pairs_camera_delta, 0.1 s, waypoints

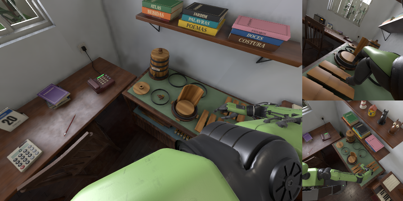R 446 92 683, -38 46 80, -78 -62 -1, 33, tips 15 14 124, 15 80 125, 6 43 74, -10 41 66. Base. Camera 1530, 0 -54 -84

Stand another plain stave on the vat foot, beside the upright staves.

position x=+78 y=+54 z=+12 rotation rx=+5.3 ry=+14.6 rz=-6.2 grip=-1 thumb thumb_x=+0 thumb_y=+0 thumb_z=+0 index index_x=-1 index_y=+0 index_z=+0 middle middle_x=+0 middle_y=+0 middle_z=+0 ring ring_x=+0 ring_y=+0 ring_z=-2 | base forward=+0 left=+0 turn_left=+0.0
